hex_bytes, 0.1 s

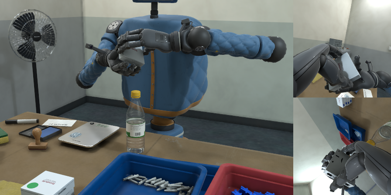R -60 148 1060, 55 -62 -56, 9 70 -70, 96, tips 17 -13 122, 29 106 123, 6 107 125, -18 107 121. L -46 138 1060, -69 49 53, 72 44 53, 81, tips 17 2 124, 28 -96 125, 6 -96 125, -17 -96 121. Camera 500, 0 28 96, 100 -1 0

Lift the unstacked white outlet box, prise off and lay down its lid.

7FF7E6802800800800000800800800800800800800800800800800800800800800800800800504800800800800800800800800800800800800
